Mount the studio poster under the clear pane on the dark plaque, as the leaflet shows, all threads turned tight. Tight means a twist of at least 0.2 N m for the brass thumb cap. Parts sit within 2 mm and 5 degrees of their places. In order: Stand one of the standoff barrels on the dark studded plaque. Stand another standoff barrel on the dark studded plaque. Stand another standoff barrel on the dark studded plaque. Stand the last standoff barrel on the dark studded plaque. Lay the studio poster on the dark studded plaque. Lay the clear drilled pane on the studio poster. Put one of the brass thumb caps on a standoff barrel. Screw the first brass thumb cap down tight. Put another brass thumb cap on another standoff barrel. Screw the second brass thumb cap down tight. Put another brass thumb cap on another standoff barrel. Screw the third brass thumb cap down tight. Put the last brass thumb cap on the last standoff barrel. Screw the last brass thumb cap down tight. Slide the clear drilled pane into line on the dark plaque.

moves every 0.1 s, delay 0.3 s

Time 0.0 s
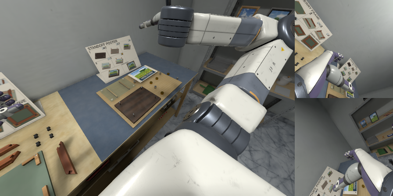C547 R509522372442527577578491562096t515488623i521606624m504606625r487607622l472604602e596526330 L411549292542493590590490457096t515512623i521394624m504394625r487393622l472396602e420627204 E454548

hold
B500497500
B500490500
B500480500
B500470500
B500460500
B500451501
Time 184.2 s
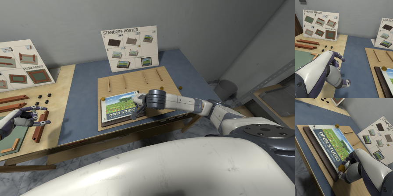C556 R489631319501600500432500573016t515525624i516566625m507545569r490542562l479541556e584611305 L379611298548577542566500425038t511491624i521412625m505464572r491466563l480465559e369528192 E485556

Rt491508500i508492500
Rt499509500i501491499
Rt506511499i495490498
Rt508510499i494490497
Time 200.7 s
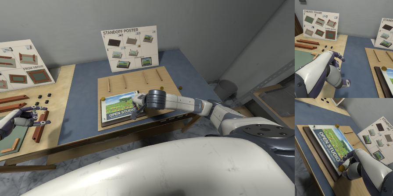C556 R489631319501600500432500573004t503533624i527559626m507545569r490542562l479541556e584611305 L379611298548577542566500425038t511491624i521412625m505464572r491466563l480465559e369528192 E485556

Rt511508497i494492497
Rt510509497i495491497
Rt509510497
Rt504500500i498501500
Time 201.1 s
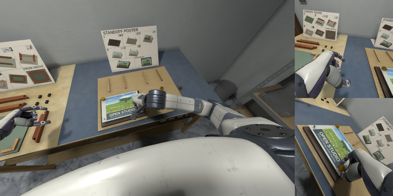C556 R489631319501600500432500573010t508529624i521562626m507545569r490542562l479541556e584611305 L379611298548577542566500425038t511491624i521412625m505464572r491466563l480465559e370528192 E485556

Rt501497500i499504500
Rt500496500i500504500
Rt496497500i504502500
Rt490501500i510499500
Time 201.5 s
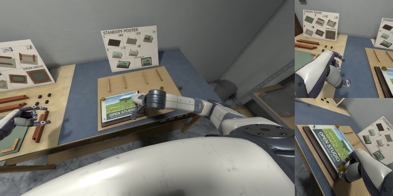C556 R489631319501600500432500573013t515527624i515564626m507545569r490542562l479541556e584611305 L379611298548577542566500425038t511491624i521412625m505464572r491466563l480465559e370528192 E485556

Rt486505500i514495500
Rt486508500i512493500
Rt494508499i506493499
Rt502510499i498491498
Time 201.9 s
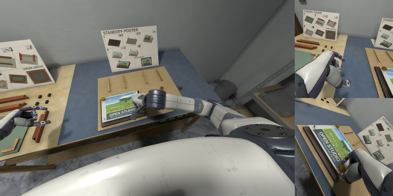C556 R489631319501600500432500573016t509525624i522566626m507545569r490542562l479541556e584611305 L379611298548577542566500425038t511491624i521412625m505464572r491466563l480465559e370528192 E485556

Rt508511499i494489497
Rt509507500i494492498
Rt509506500
Rt509505499
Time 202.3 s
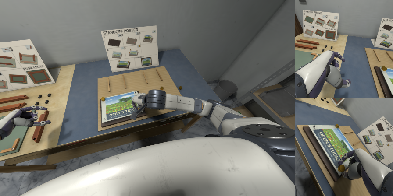C556 R489631319501600500432500573003t501534624i529558625m507545569r490542562l479541556e584611305 L379611298548577542566500425038t511491624i521412625m505464572r491466563l480465559e369528192 E485556

Rt510505498i495494497
Rt511506498i494494497
Rt511506498i493494497
Rt511507498i493493497
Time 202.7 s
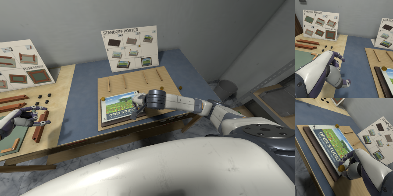C556 R489631319501600500432500573004t503533624i527559626m507545569r490542562l479541556e584611305 L379611298548577542566500425038t511491624i521412625m505464572r491466563l480465559e369528192 E485556

Rt511509498
Ri496491497
Rt505500500i497500500
Rt503497500i498503500
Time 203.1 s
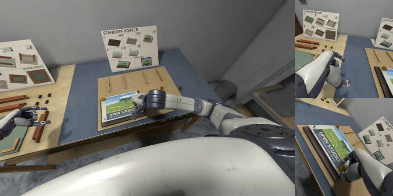C556 R489631319501600500432500573010t509529624i519563626m507545569r490542562l479541556e584611305 L379611298548577542566500425038t511491624i521412625m505464572r491466563l480465559e370528192 E485556

Rt502496500i499504500
Rt499497499i502503499
Rt493499500i508501500
Rt487503500i513497500
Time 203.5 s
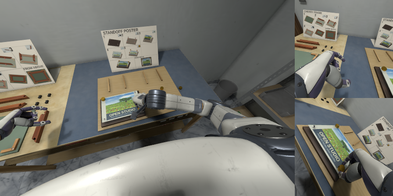C556 R489631319501600500432500573014t514526625i515565626m507545569r490542562l479541556e584611305 L379611298548577542566500425038t511491624i521412625m505464572r491466563l480465559e369528192 E485556

Rt486507500i514493500
Rt491508500i508492500
Rt499509500i501491499
Rt506510499i495490498
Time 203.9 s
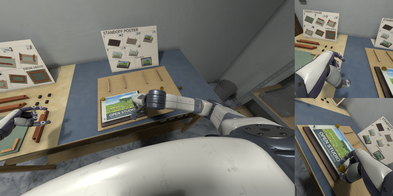C556 R489631319501600500432500573015t506525625i525566626m507545569r490542562l479541556e584611305 L379611298548577542566500425038t511491624i521412625m505464572r491466563l480465559e369528192 E485556

Rt508511499i494490497
Rt509506499i495493498
hold
Rt510505499i495494497
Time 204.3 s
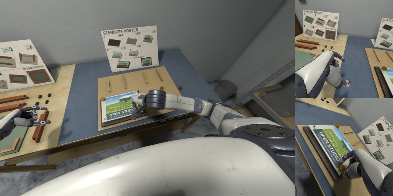C556 R489631319501600500432500573002t501534624i529557625m507545569r490542562l479541556e584611305 L379611298548577542566500425038t511491624i521412625m505464572r491466563l480465559e370528192 E485556

Rt510506499i494494497
Rt511506498i493494497
Rt511507498i493493497
Rt511508497i494492497
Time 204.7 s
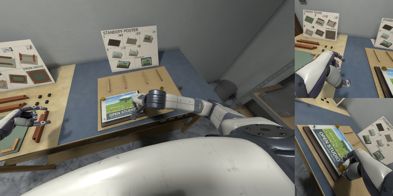C556 R489631319501600500432500573005t504532624i527559626m507545569r490542562l479541556e584611305 L379611298548577542566500425038t511491624i521412625m505464572r491466563l480465559e369528192 E485556

Rt510509497i496491497
Ri498491497
Rt503499500i498502500
Rt501496500i498505500
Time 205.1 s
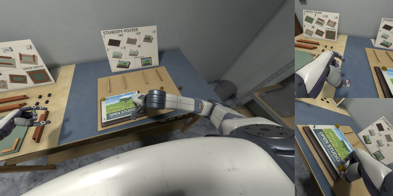C556 R489632319501600500432500573011t511528624i518563626m507545569r490542562l479541556e584611305 L379611298548577542566500425038t511491624i521412625m505464572r491466563l480465559e370528192 E485556

Rt500496500i500504500
Rt495498500i505502500
Rt489502500i511498500
Rt485506500i514494500
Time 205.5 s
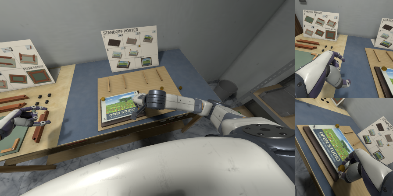C556 R489631319501600500432500573015t515526624i515566626m507545569r490542562l479541556e584611305 L379611298548577542566500425038t511491624i521412625m505464572r491466563l480465559e369528192 E485556

Rt488508500i511492500
Rt496509500i504492499
Rt504510499i497491498
Rt508511499i494490497
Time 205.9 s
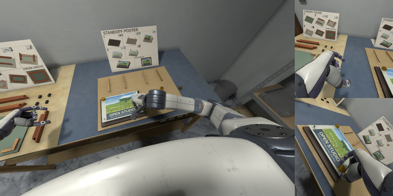C556 R489631319501600500432500573012t502527625i528564626m507545569r490542562l479541556e584611305 L379611298548577542566500425038t511491624i521412625m505464572r491466563l480465559e369528192 E485556

Rt509506499i495493498
hold
Rt509505499i495494497
Rt510505499i494494497
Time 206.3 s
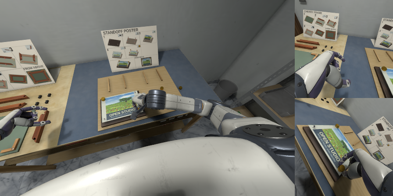C556 R489631319501600500432500573002t501535624i528558625m507545569r490542562l479541556e584611305 L379611298548577542566500425038t511491624i521412625m505464572r491466563l480465559e369528192 E485556

Rt511506498i494494497
Rt511507498i493493497
Rt511508498i494492497
Rt511509497i495491497
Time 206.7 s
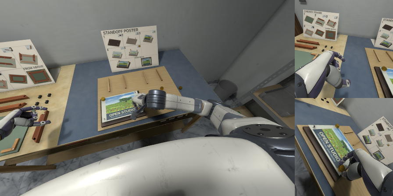C556 R489631319501600500432500573006t505532624i525560625m507545569r490542562l479541556e584611305 L379611298548577542566500425038t511491624i521412625m505464572r491466563l480465559e369528192 E485556

Rt509510497i497491497
Rt504500500i497501500
Rt502497500i499503500
Rt501496500i500504500
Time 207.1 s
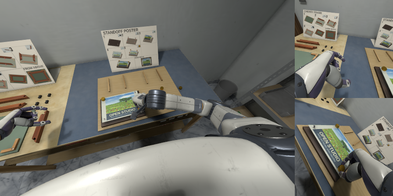C556 R489631319501600500432500573011t513528624i517563626m507545569r490542562l479541556e584611305 L379611298548577542566500425038t511491624i521412625m505464572r491466563l480465559e369528192 E485556

Rt497497499i503503499
Rt491500500i509500500
Rt486504500i513496500
Rt486507500i513493500
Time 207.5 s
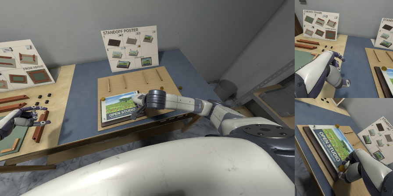C556 R489631319501600500432500573016t515525624i516566626m507545569r490542562l479541556e584611305 L379611298548577542566500425038t511491624i521412625m505464572r491466563l480465559e369528192 E485556

Rt493508500i507492500
Rt501510500i500491499
Rt507511499i494490498
Rt508510499i494490497
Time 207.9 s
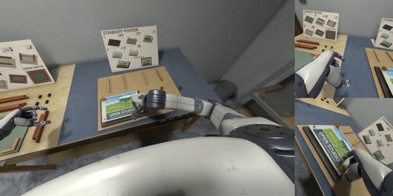C556 R489631319501600500432500573010t500529624i530562625m507545569r490542562l479541556e584611305 L379611298548577542566500425038t511491624i521412625m505464572r491466563l480465559e369528192 E485556

Rt509506499i495493498
Ri495494497
Rt510505499i494494497
Rt511506498i494494497
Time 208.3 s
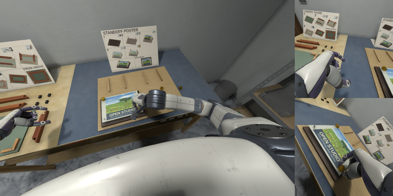C556 R489631319501600500432500573002t501534624i528557625m507545569r490542562l479541556e584611305 L379611298548577542566500425038t511491624i521412625m505464572r491466563l480465559e369528192 E485556

Rt511506498i494493497
Rt511508498i494493497
Rt510509498i494492497
Rt509510497
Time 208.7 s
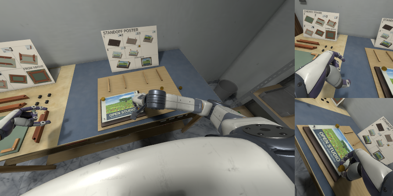C556 R489631319501600500432500573007t506531624i524561626m507545569r490542562l479541556e584611305 L379611298548577542566500425038t511491624i521412625m505464572r491466563l480465559e370528192 E485556

Ri498490497
Rt502498499i498502499
Rt501496500i499505500
Rt499496500i501504500
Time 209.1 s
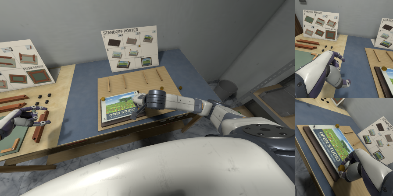C556 R489631319501600500432500573011t513528625i517563626m507545569r490542562l479541556e584611305 L379611298548577542566500425038t511491624i521412625m505464572r491466563l480465559e370528192 E485556

Rt494498500i506502500
Rt488503500i512497500
Rt486507500i514494500
Rt490508500i510492500
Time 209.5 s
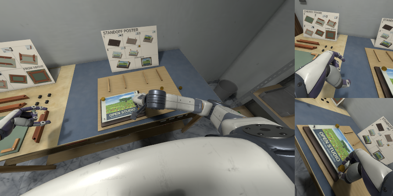C556 R489631319501600500432500573017t514524624i516567625m507545569r490542562l479541556e584611305 L379611298548577542566500425038t511491624i521412625m505464572r491466563l480465559e369528192 E485556

Rt498509499i503492499
Rt505510499i496490498
Rt508510499i493490497
Rt509506500i495493498
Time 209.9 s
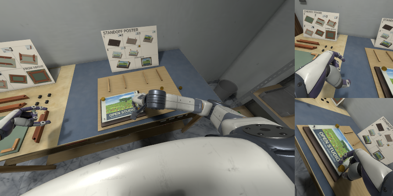C556 R489631319501600500432500573008t500531624i531561626m507545569r490542562l479541556e584611305 L379611298548577542566500425038t511491624i521412625m505464572r491466563l480465559e369528192 E485556

Ri495493498
Rt509505499i495494498
Rt510505498i494494497
Rt511506498i494494497
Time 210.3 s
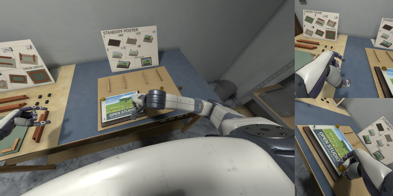C556 R489631319501600500432500573003t502534624i528558625m507545569r490542562l479541556e584611305 L379611298548577542566500425038t511491624i521412625m505464572r491466563l480465559e369528192 E485556

Rt511507498i494493497
Rt511508498i494492497
Rt511509498
Ri497491497
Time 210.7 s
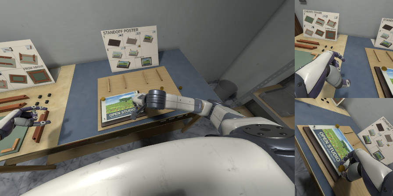C556 R489631319501600500432500573008t506530624i523561626m507545569r490542562l479541556e584611305 L379611298548577542566500425038t511491624i521412625m505464572r491466563l480465559e370528192 E485556

Rt505499500i498501500
Rt504496500i499504500
Rt503496500i500504500
Rt497497500i504503500
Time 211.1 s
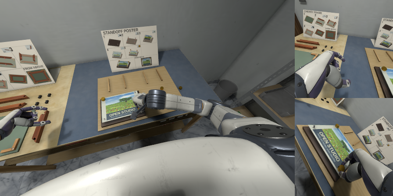C556 R489631319501600500432500573011t512528625i516563626m507545569r490542562l479541556e584611305 L379611298548577542566500425038t511491624i521412625m505464572r491466563l480465559e369528192 E485556

Rt490501500i510499500
Rt485505500i513495500
Rt487507499i512493499
Rt494508499i505492499
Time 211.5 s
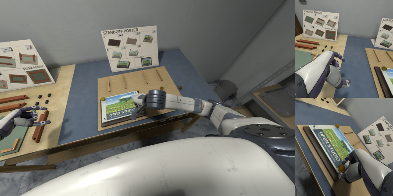C556 R489631319501600500432500573017t513524625i518568626m507545569r490542562l479541556e584611305 L379611298548577542566500425038t511491624i521412625m505464572r491466563l480465559e370528192 E485556

Rt502510499i498491498
Rt508511499i494489498
Rt510507500i495492498
hold
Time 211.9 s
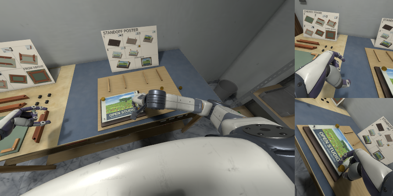C556 R489631319501600500432500573006t499532624i531560625m507545569r490542562l479541556e584611305 L379611298548577542566500425038t511491624i521412625m505464572r491466563l480465559e369528192 E485556

Ri495494498
Rt509505499i494494497
Rt510505498i493494497
Rt512506498i494494497
Rt512507498i494493497
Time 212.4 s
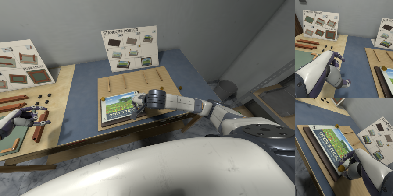C556 R489631319501600500432500573003t503534624i528558625m507545569r490542562l479541556e584611306 L379611298548577542566500425038t511491624i521412625m505464572r491466563l480465559e369528192 E485556

Rt512508498i495492497
Rt511508498i495491497
Rt507499500i496501500
Rt505496500i498503500
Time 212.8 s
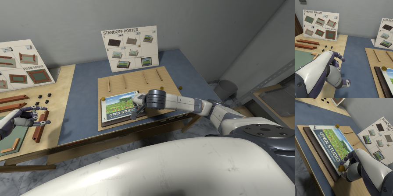C556 R489631319501600500432500573008t507531624i521562626m507545569r490542562l479541556e584611306 L379611298548577542566500425038t511491624i521412625m505464572r491466563l480465559e370528192 E485556

Rt504495500i500505500
Rt500497500i502503500
Rt492499500i507501500
Rt486504500i512496500
